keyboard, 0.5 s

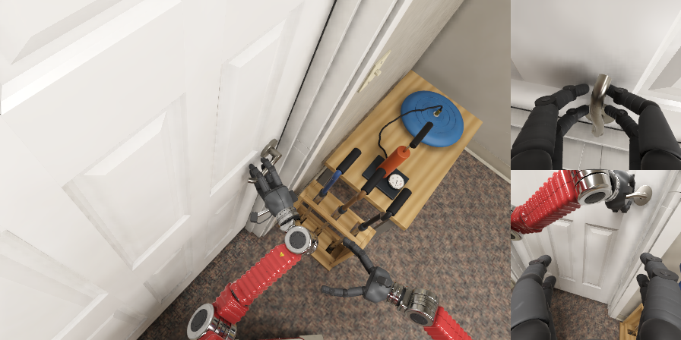R 377 1043 208, -83 28 48, 46 -15 88, 126, tips 18 -74 147, 18 74 147, -18 74 147, -18 -74 147. L 142 954 455, -45 11 89, -17 -98 3, 20, tips 19 19 145, 18 -18 146, -18 -17 146, -18 22 146. Camera 1891, 13 90 42, 99 -14 0

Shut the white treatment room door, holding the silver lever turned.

L> a4 r4 w2 k2 j1 z17 thumb 0 8 1 index 0 -2 0 middle 0 -2 0
